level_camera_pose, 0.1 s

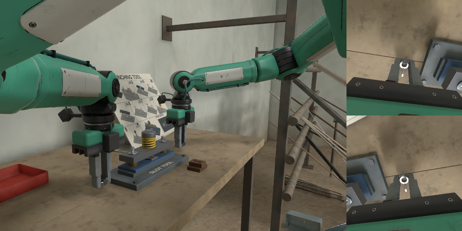R 26 240 867, -1 100 0, 52 1 85, 19. L -161 242 560, 0 100 1, 52 0 85, 19. Base. Camera 274, 0 16 99, 100 -1 0
R506560467499600500552501585019 L460560390500600501552500585019 B500500500

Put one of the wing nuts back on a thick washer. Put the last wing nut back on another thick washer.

R505549464499600500552501585000 L462550393500600500552500585000
